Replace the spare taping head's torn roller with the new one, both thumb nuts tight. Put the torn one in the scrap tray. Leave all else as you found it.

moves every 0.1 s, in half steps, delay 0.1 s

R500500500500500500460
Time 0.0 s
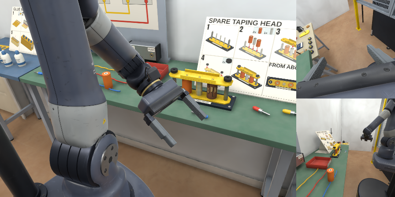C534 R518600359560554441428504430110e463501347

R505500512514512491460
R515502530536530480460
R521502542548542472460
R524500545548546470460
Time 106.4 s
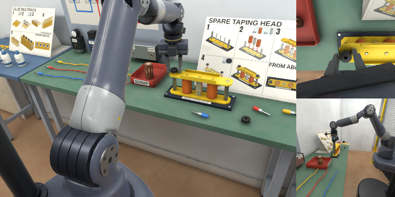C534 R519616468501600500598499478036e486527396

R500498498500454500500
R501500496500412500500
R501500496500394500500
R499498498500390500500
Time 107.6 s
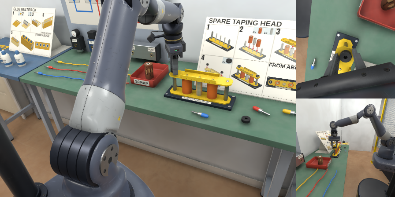C534 R519616468501600500477500597036e486527396

R499498498500390500500
R499498498500390500500
R501498496500390500500
R501498496500390500500
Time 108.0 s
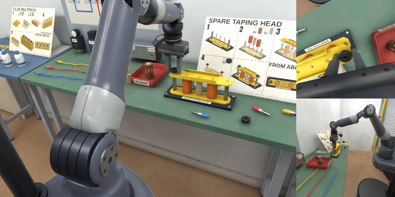C534 R519616468501600500412501548036e486527396

R500498498500390500500
R499498498500390500500
R499498498500388500500
R500498498500388500500
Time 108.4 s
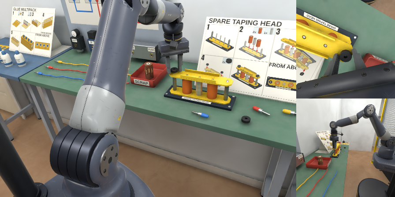C534 R519616468501600500405501469036e486527396

R500498498500388500500
R501498496500390500500
R501498496500390500500
R500498498500388500500
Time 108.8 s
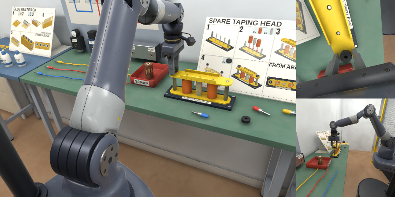C534 R519616467501600500460500408036e486527396

R499498498500390502500
R499498498500392502500
R500498498502390500500
R500498498502396500500
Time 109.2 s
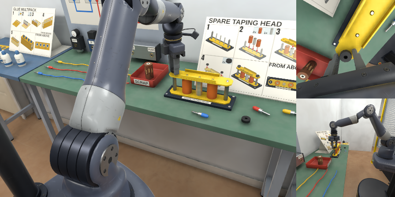C534 R519616467501600499541499409036e486527397

R500498498500436500500
R500498498500478500500
hold
R499498496502500500464
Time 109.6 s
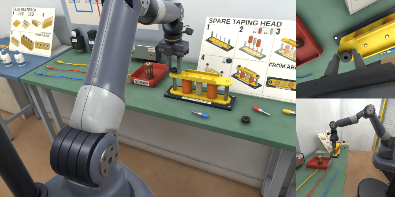C534 R519616468501600500580499440036e486527397

hold
hold
hold
hold
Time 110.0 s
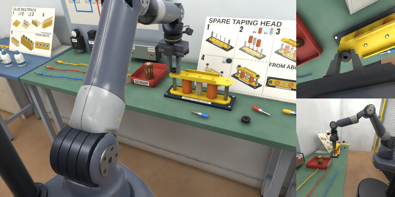C534 R519616467501600500580500440028e486527396

hold
R500498498500548500500
R500498498500594500500
R500498498500608500500
R500498498498608500500
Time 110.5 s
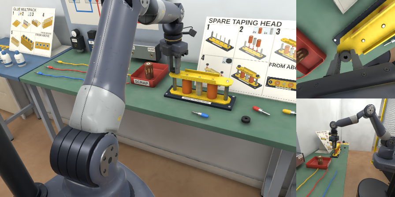C534 R519616467501600500555500416028e486527396

R500498498498612500500
R500498498500612500500
R500498498500610500500
R500498498498612500500
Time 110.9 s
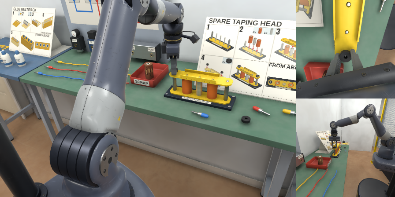C534 R519616467501600501475501403028e486527396

R500498498498610500500
R500498498500610500500
R500498498500612500500
R500498498500610500500
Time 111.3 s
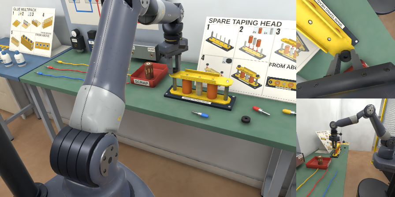C534 R519616467501600500411501454028e486527396

R500498498500612500500
R500498498500612500500
R500498498500612500500
R500498498500610500500
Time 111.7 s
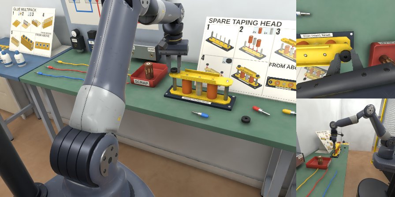C534 R519616467501600500406501535028e486527396

R500498498500610500500
R500498498498612500500
R500496498498612500500
R500496498498610500500
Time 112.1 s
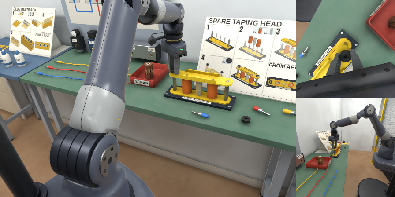C534 R519616467501600500463500593028e486527396

R500496498500612498500
R500496498500612498500
R500496498500612500500
R500496498500610500500
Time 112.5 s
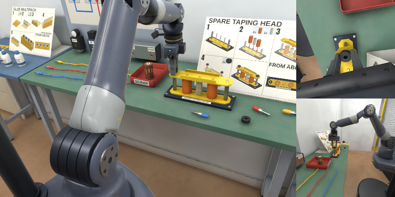C534 R519616467501600500544499590028e486527396

R500496498500610500500
R500496498500612500500
R500496498500612500500
R500496498500602500510
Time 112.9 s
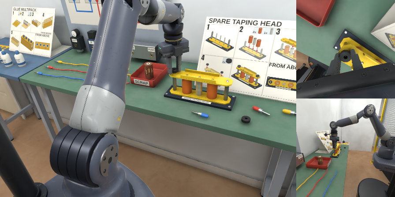C534 R519616467501600500593499537028e486527396

R500496498500566500508
hold
hold
R499500498500492500500
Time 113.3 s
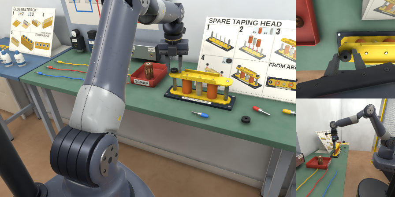C534 R519616467501600500598499478036e486527396

R499498498500454500500
R499498498500412500500
R500498498500394500500
R500498498500388500500
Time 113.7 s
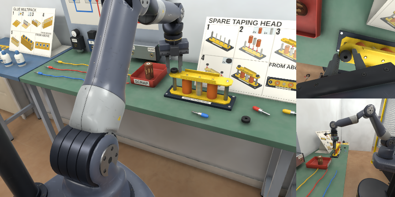C534 R519616468501600500599499512036e486527396

R499498498500390500500
R499498496500390500500
R501498496500388500500
R500498498500390502500
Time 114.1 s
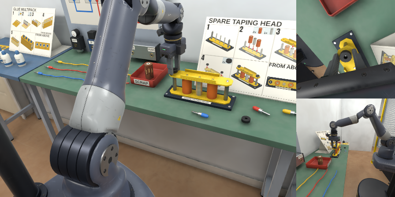C534 R519616468501600500566499575036e486527396

R500498498500390502500
R500498498502390500500
R500498498502390500500
R499498498500388500500
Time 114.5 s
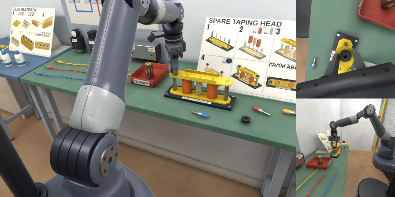C534 R519616468501600500478500598036e486527396

R499500498500388500500
R499498496500390500500
R501498496500390500500
R500498498500398500500
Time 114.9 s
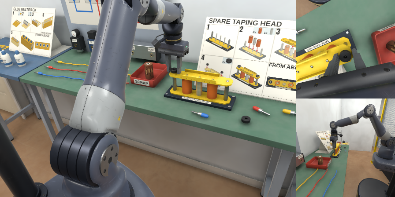C534 R519616467501600500413501549036e486527396

R500498498500434500500
hold
hold
R499498498500500500464
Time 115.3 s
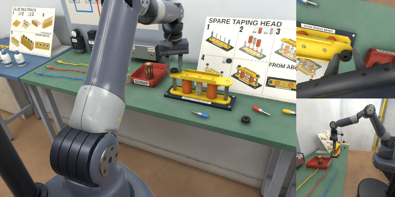C534 R519616467501600500400501501036e486527396

hold
hold
hold
hold
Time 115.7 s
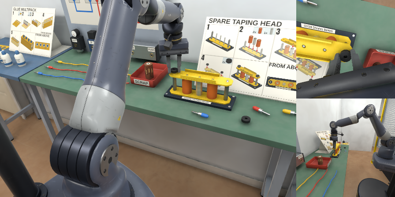C534 R519616467501600500400501501027e486527396

hold
R500498498500548500500
R500498498500594500500
R500498498500610500500
R500498498500608500500
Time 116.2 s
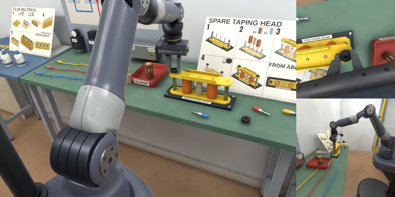C534 R519616467501600500410501544027e486527396

R500498498500612500500
R500498498500612500500
R499498498500610500500
R499498498500612500500
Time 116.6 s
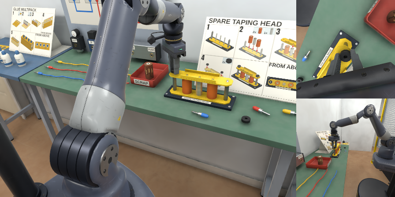C534 R519616467501600500472500596027e486527396

R499498498500612500500
R500498498498612500500
R500498498498612500500
R500498498500612500500
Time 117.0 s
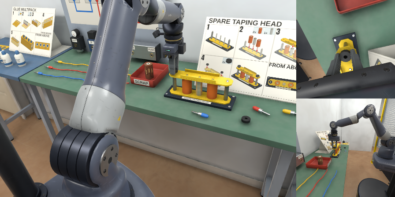C534 R519616467501600500553499585027e486527396

R500498498500612500500
R500498498500614500500
R500498498500616500500
R500498498500608500500
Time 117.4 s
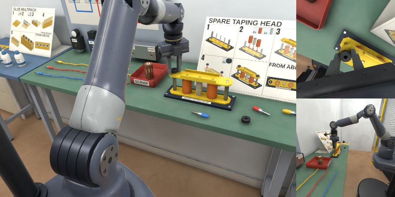C534 R519616467501600500596499529030e486527396

R500498498500568500500
R500498498500526500500
hold
hold
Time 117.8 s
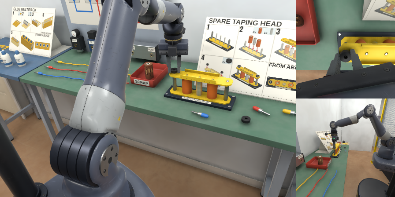C534 R519616468501600500598499480027e486527396

R499498496500504500519
hold
hold
R500498498
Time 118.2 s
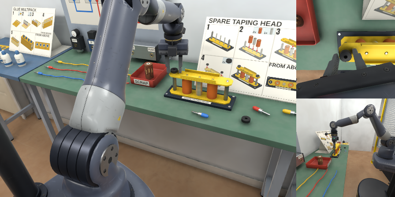C534 R519616467501600500598499479042e486527396

hold
hold
hold
R503468495500494500500
R509442488500482500500
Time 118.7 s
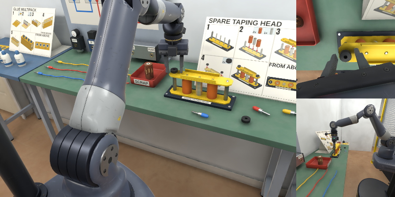C534 R519616467501600500598499478046e486527396

R528446470500448500500
R547468452500414500500
R557486442500396500500
R556494439500394500500
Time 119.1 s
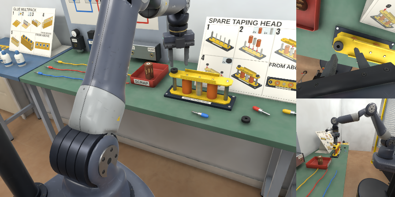C534 R525606461501600500599499516046e487523391

R556496439500392500500
R555498441500394500500
R557498442500394500500
R557498442500394500500
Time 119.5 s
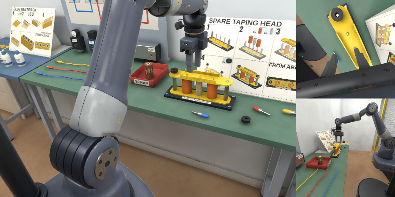C534 R537605449501600500557499582046e491520384

R555498441500394500500
R555498441500392500500
R556498439500392500500
R555498441500394500500
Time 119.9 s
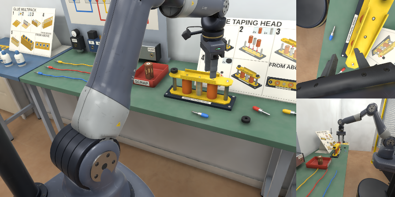C534 R550605436501600500479500598046e496519378

R555502441500394500500
R557510442500392500500
R557524442500392498500
R555538443500396498500
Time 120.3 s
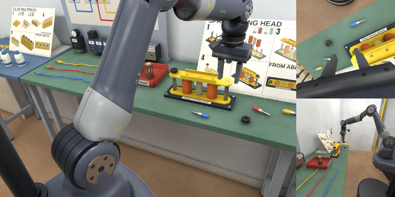C534 R562606424500600500415500553046e501519373

R548560448500406500500
R539580458500422500500
R525594471499446498500
R512594482499470498500
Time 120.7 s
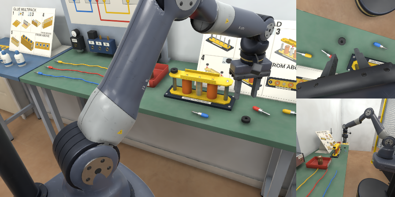C534 R573619413500600500401500485046e510524372

R502558492500488498500
R499518496
hold
R500498498500500500500
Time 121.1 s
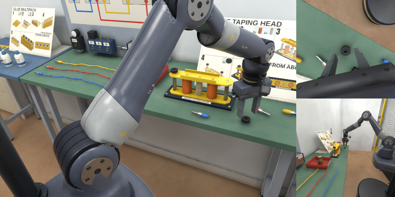C534 R575633411501600500404501472046e515529373

R500498500
hold
hold
hold
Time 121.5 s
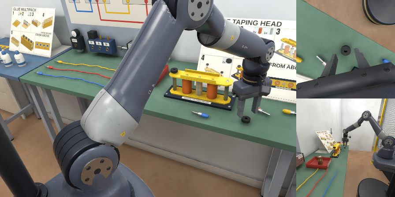C534 R575633411501600500404501472046e515529373

R499512498500500500494
R499528498
R499534498
R498532500
R498522500
